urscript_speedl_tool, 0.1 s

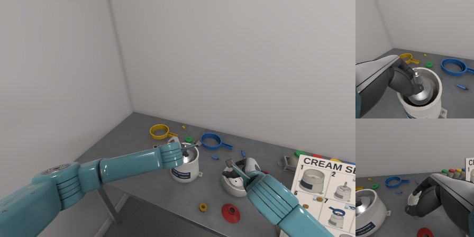R 188 440 312, -38 79 48, 78 0 62, 22, tips 15 21 124, 15 72 125, 6 44 75. L 29 484 436, 46 85 28, 48 3 -88, 13, tips 16 -28 124, 15 -65 126, 7 -45 63. Base. Head 6 35. Camera 616, 0 57 82, 100 0 0

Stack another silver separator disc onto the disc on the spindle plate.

speedl(in_tool([0.000, 0.000, 0.000, 0.00, 0.00, 0.00]), a=5) # right
rq_move(197) # right
set_thumb([0.000, 0.000, 0.000]) # right
set_index([0.000, 0.000, 0.000]) # right
set_middle([0.000, 0.000, 0.000]) # right
speedl(in_tool([0.000, 0.000, 0.000, 0.00, 0.00, 0.00]), a=5) # left
rq_move(213) # left
set_thumb([0.000, 0.000, 0.000]) # left
set_index([-0.001, -0.015, -0.008]) # left
set_middle([0.000, 0.000, 0.000]) # left
set_base([0.000, 0.000, 0.00])
set_head([0.00, 0.00])
